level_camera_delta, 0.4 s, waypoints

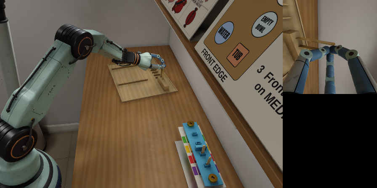R 117 620 1047, 89 37 27, 45 -81 -38, 0, tips 0 -8 146, 6 2 146, -8 5 147. Base. Camera 756, 0 62 79, 100 0 0

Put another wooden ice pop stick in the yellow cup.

R502432480500499500499t500508496i491496495m512493492 B500499500
